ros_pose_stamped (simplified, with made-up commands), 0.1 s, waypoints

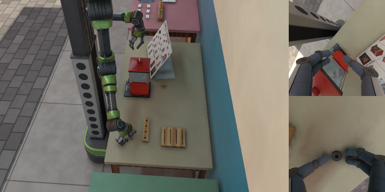R 203 -450 1, 0 0 -100, -76 -65 0, 37, tips 0 -27 129, 12 27 131, -12 27 131. L 198 180 268, -29 -25 -92, 72 58 -39, 32, tips 0 25 145, 12 -24 146, -12 -24 147. Base. Camera 405 -1455 1538, -6 67 -74, 100 9 0
right_pose: {position: {x: 0.2031, y: -0.4502, z: 0.0009}, orientation: {x: 0.909, y: -0.417, z: -0.001, w: 0.001}}
right_gripper: {position: 0.0369}
right_thumb: {thumb_x: 0.0000, thumb_y: -0.0273, thumb_z: 0.1293}
right_index: {index_x: 0.0115, index_y: 0.0266, index_z: 0.1307}
right_middle: {middle_x: -0.0115, middle_y: 0.0266, middle_z: 0.1307}
left_pose: {position: {x: 0.1975, y: 0.1803, z: 0.2683}, orientation: {x: -0.423, y: -0.885, z: 0.180, w: 0.079}}
left_gripper: {position: 0.0318}
left_thumb: {thumb_x: 0.0000, thumb_y: 0.0248, thumb_z: 0.1454}
left_index: {index_x: 0.0115, index_y: -0.0241, index_z: 0.1464}
left_middle: {middle_x: -0.0115, middle_y: -0.0241, middle_z: 0.1467}
base: {forward: 0.0000, left: 0.0000, turn_left: 0.000}

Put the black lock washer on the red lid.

right_pose: {position: {x: 0.2031, y: -0.4503, z: 0.0006}, orientation: {x: 0.909, y: -0.418, z: -0.001, w: 0.002}}
right_gripper: {position: 0.0291}
right_thumb: {thumb_x: 0.0000, thumb_y: -0.0228, thumb_z: 0.1293}
right_index: {index_x: 0.0115, index_y: 0.0221, index_z: 0.1307}
right_middle: {middle_x: -0.0115, middle_y: 0.0221, middle_z: 0.1308}
left_pose: {position: {x: 0.1980, y: 0.1808, z: 0.2684}, orientation: {x: -0.428, y: -0.883, z: 0.178, w: 0.076}}
left_gripper: {position: 0.0316}
left_thumb: {thumb_x: 0.0000, thumb_y: 0.0245, thumb_z: 0.1449}
left_index: {index_x: 0.0115, index_y: -0.0238, index_z: 0.1471}
left_middle: {middle_x: -0.0115, middle_y: -0.0242, middle_z: 0.1466}
base: {forward: 0.0004, left: -0.0005, turn_left: 0.000}
